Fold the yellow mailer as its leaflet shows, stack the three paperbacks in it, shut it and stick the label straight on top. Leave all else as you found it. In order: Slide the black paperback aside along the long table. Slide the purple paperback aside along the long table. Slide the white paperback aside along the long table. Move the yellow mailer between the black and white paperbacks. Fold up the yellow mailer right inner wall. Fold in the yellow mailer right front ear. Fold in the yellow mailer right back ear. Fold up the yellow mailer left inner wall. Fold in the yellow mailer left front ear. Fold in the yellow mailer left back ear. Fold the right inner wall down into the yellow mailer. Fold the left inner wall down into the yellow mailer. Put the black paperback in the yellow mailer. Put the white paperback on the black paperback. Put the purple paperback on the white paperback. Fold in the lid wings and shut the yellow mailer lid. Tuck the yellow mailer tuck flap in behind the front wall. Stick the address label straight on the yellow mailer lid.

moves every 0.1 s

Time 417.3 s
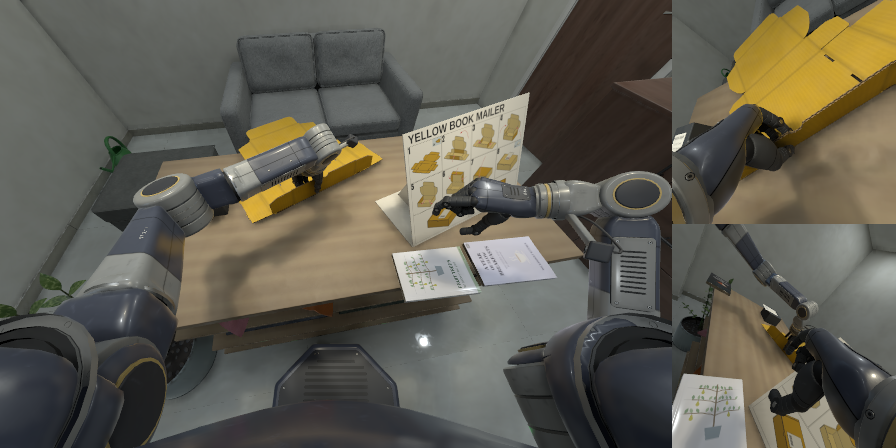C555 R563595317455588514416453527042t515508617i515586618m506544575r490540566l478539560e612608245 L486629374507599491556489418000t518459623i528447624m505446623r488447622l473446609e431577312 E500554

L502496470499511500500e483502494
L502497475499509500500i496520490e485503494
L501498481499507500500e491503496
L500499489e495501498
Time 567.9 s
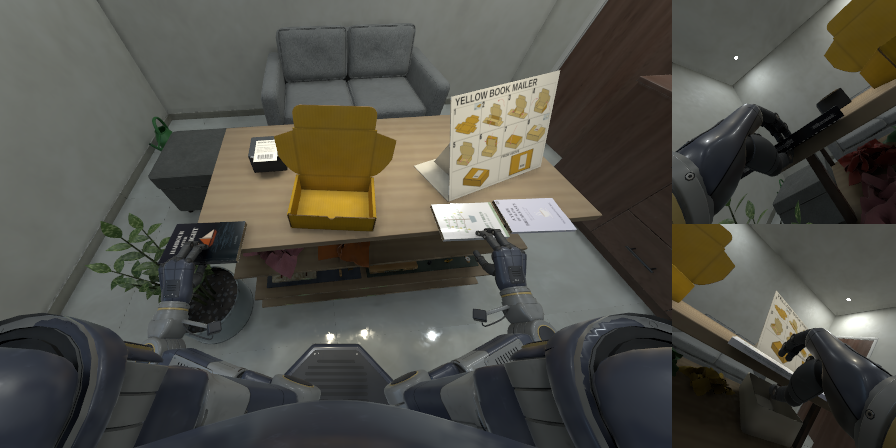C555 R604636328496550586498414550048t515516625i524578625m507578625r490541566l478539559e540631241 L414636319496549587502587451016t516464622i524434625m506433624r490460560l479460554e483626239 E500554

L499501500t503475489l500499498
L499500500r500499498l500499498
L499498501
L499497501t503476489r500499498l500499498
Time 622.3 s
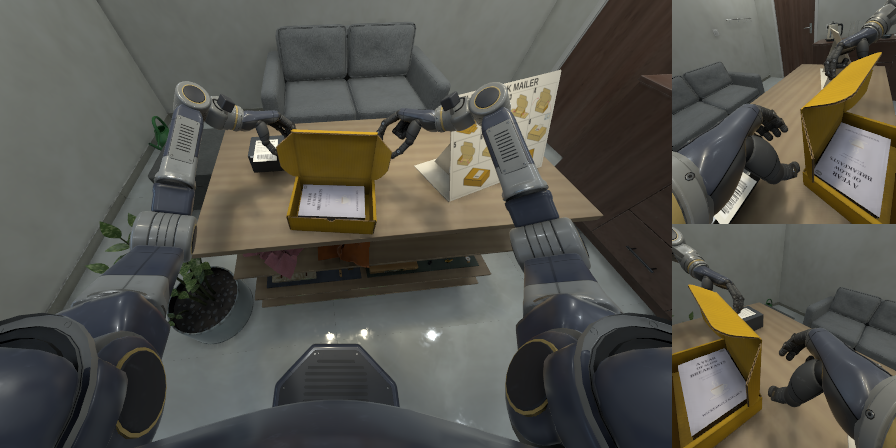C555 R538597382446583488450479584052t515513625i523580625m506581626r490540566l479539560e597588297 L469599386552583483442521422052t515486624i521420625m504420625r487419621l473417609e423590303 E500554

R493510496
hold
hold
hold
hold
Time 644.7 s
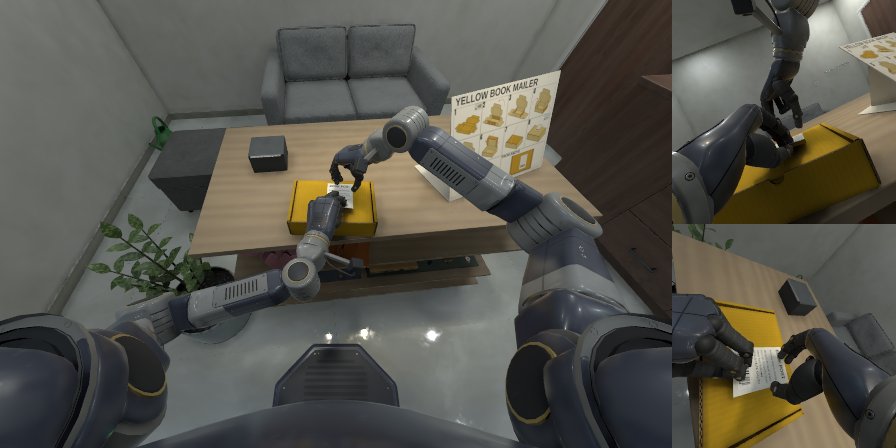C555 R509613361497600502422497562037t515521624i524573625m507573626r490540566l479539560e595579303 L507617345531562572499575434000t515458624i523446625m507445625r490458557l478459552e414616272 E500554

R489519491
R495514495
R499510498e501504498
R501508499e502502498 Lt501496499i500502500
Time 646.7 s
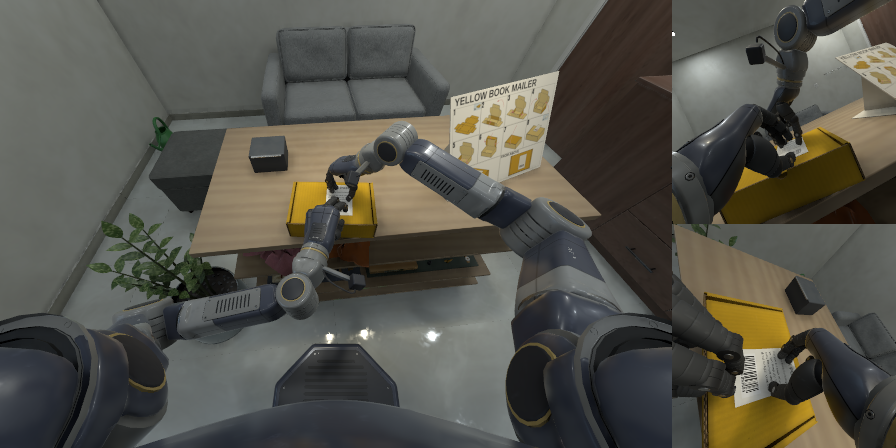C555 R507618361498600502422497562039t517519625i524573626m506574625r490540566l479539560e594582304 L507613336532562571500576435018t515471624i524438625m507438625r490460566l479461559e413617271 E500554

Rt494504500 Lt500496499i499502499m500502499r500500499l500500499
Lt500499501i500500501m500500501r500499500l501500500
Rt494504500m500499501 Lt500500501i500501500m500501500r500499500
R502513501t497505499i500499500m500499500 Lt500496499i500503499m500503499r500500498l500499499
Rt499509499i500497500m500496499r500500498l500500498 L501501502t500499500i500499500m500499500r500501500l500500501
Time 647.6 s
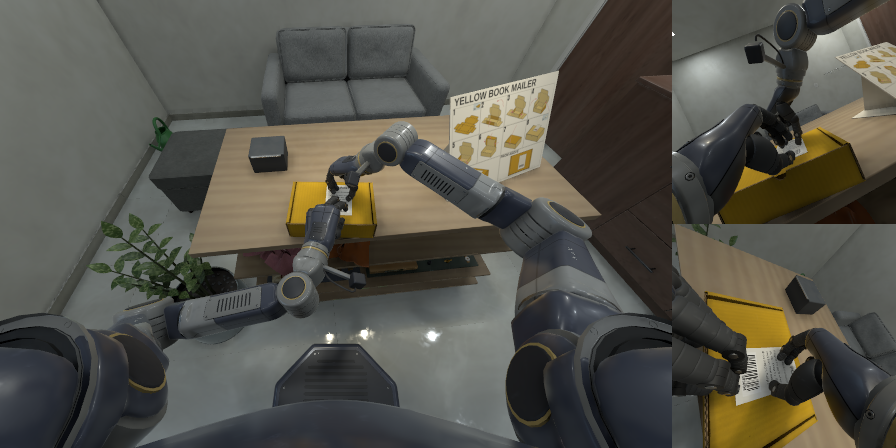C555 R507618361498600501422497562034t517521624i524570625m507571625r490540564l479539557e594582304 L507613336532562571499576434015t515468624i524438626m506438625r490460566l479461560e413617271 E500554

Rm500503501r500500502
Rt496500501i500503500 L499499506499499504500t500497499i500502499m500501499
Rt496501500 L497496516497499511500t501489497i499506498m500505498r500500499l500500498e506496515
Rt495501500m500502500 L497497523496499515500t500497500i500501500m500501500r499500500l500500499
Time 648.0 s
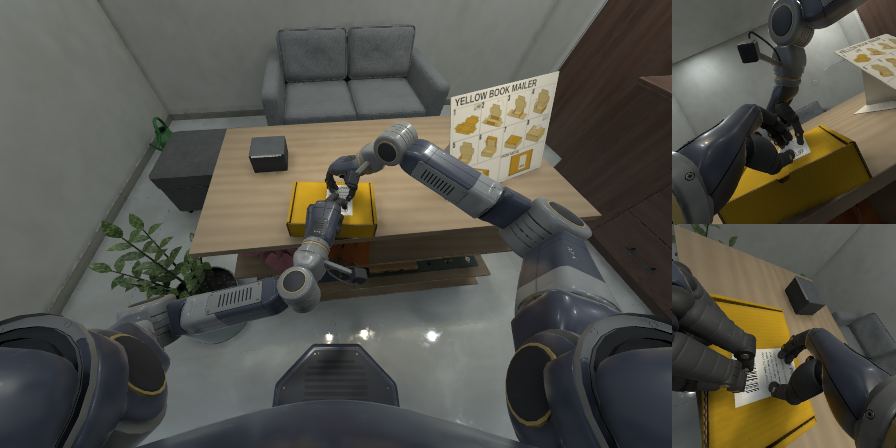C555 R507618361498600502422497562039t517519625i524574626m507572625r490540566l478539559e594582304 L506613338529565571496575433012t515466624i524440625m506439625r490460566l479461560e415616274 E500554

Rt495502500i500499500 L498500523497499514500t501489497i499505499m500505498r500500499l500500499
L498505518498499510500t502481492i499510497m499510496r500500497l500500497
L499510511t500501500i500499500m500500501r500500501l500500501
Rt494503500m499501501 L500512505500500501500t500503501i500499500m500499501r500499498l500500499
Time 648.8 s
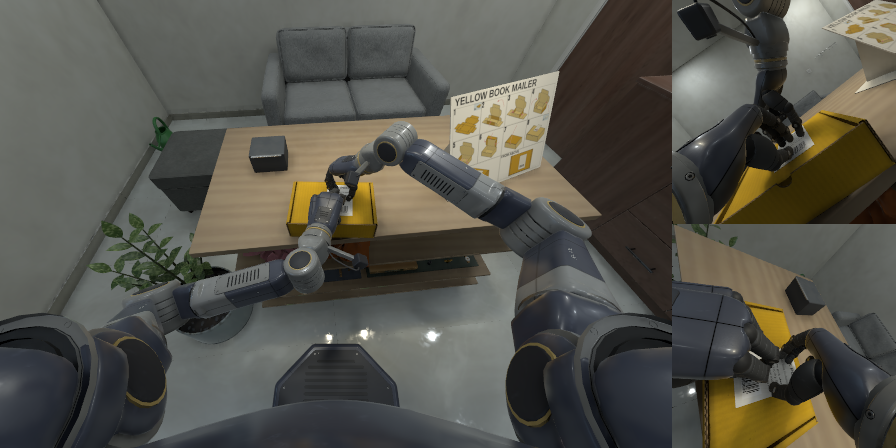C555 R507618361497600502422497562039t516519624i524573626m506574625r490540566l478539559e594582304 L505618347515571569484570431004t515460623i524442625m507441626r490460566l478461559e416614278 E500554

Rt494504500 L500510501t500506501
Rm501500501 L500510502t500509502
Lt500512503
R502512503m501500500 L501505505t500515505
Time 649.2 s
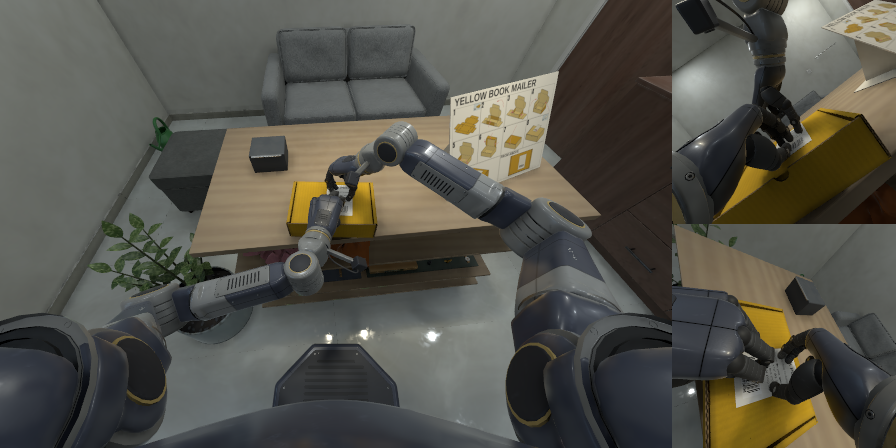C555 R507618361497600502422497562039t516520625i524573626m506574626r490540566l478539559e594582304 L505619347515571569484571431000t515455621i524441625m506441625r490460566l478461559e416615278 E500554

R503509506m501500500 L501502507t500518505
R503508510t494504499 L501502510t500519505
R503508515 L501503515t500519505
R502507516t493505499 L500505516t499518504
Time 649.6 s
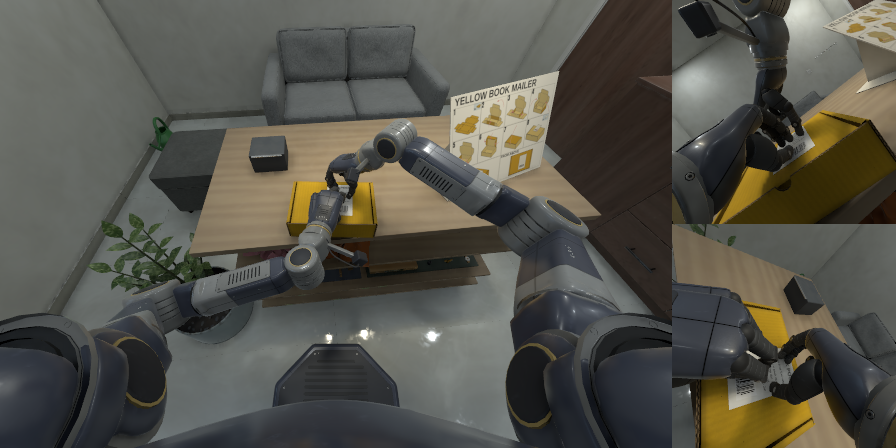C555 R507618364497600501422497563038t516520625i524573626m507573625r490540566l478539559e593582305 L505618350516571569484570431004t517460623i524441625m506441625r490460566l478461559e417614279 E500554

R502507514 L500506515t498518504
R503497511t494502499i500502500m500503500 L500499512t497522503i500497500m500497500
R504478506m499503500e503487503 L499483508t497524503
R512460498t501498500e511480500 L492469502500498501500t496525501i500494500m500494500
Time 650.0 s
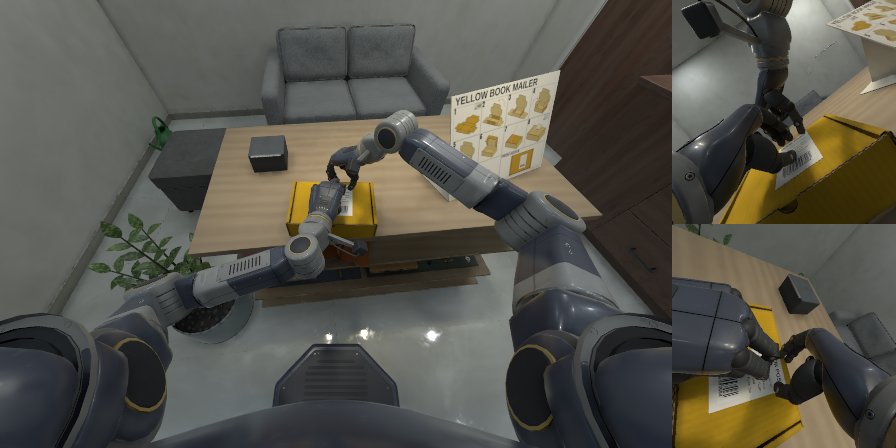C555 R508614367497600502422497562038t509522624i524575626m507575625r490540566l478539559e591579305 L505614353515572568484570430021t516475626i524439625m506439625r490460566l478461559e417612281 E500554

R531456486t505496501e525484489 L479460495501494500500t497513499
R547463477t505497501e535491478 L466460491502491500500t500496498i500494500m500494500
R554473475t503498500m500499500e538496471 L457469490503489500500t501489499
R552480478e533499470 L453477491503488500500t501493499i500494500m500494500
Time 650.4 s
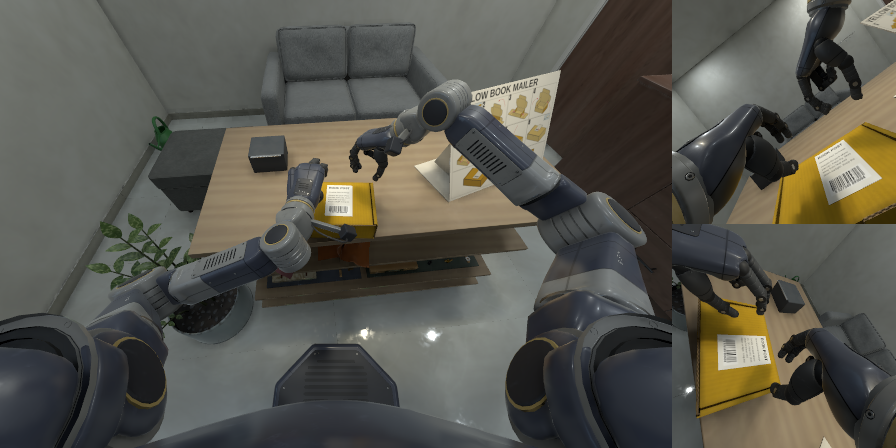C555 R526598359497600503422496562042t514519625i524575626m506576626r490540566l478539559e605574297 L490598351507570571493571430033t514481625i524433625m506433625r490460566l478461559e412609281 E500554

R544485482e525501474 L452481493503488500500
R530490487e517500481 L456483493503489500500t500501500i500496500m500496500
R514496493 L463486494502490500500
R503499498 L474490495501493500500
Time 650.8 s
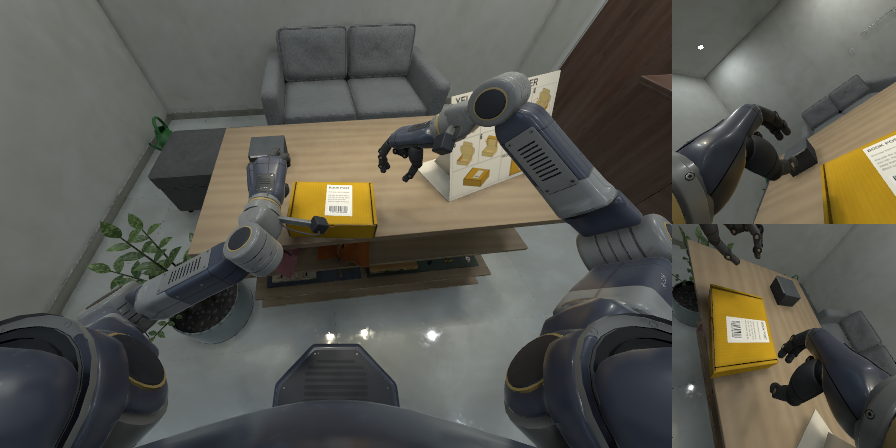C555 R540593354497600503422496562042t515519624i524575626m506575625r490540566l478539559e614574288 L471590348495567574504574433037t515479624i524427625m506427625r490460566l478461559e405608273 E500554

L488495498
hold
hold
hold
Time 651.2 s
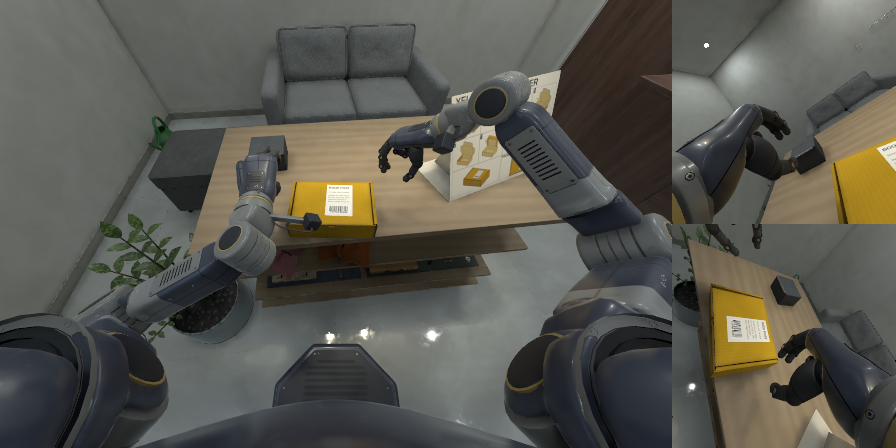C555 R540593354497600502422496562042t515519624i524575626m506575625r490540566l478539559e614574288 L468589348493567574506574433037t515479625i524427625m506427625r490460566l478461559e404608272 E500554

L500500498
hold
hold
hold
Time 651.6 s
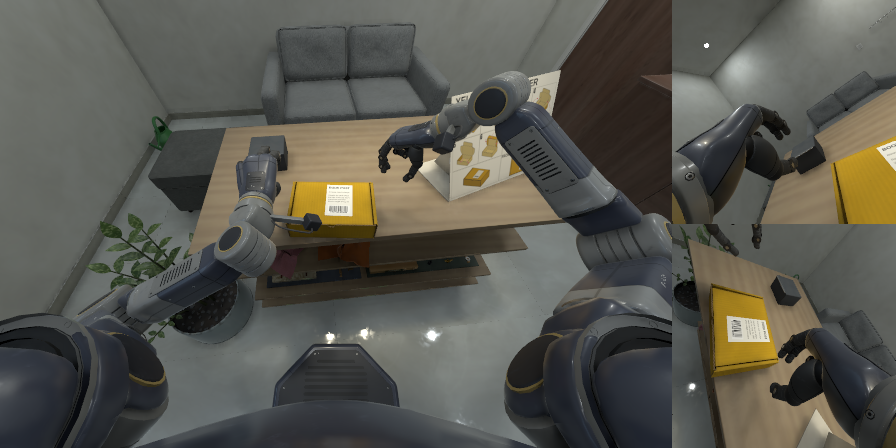C555 R540593354497600502422496562042t515519624i524575626m506575625r490540566l478539559e613574288 L468589347493567574506574433037t515479625i524427625m506427625r490460566l478461559e404608272 E500554

hold
hold
hold
hold
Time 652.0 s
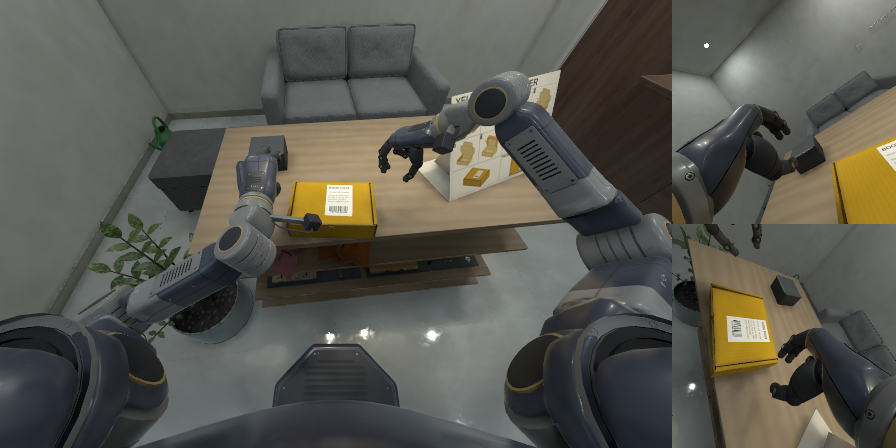C555 R540593354497600502422496562042t515519624i524575626m506575625r490540566l478539559e613574288 L468589347493567574506574433037t515479625i524427625m506427625r490460566l478461559e404608272 E500554

hold
hold
hold
hold
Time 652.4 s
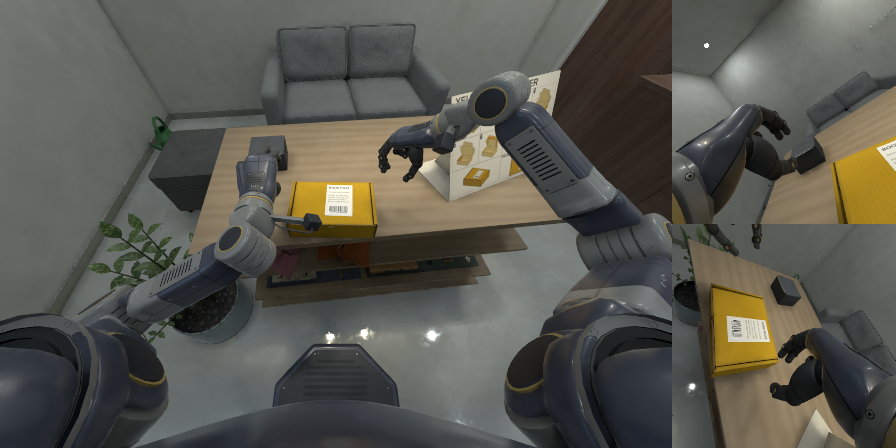C555 R540593354497600502422496562042t515519624i524575626m506575625r490540566l478539559e613574288 L468589347493567574506574433037t515479625i524427625m506427625r490460566l478461559e404608272 E500554

done
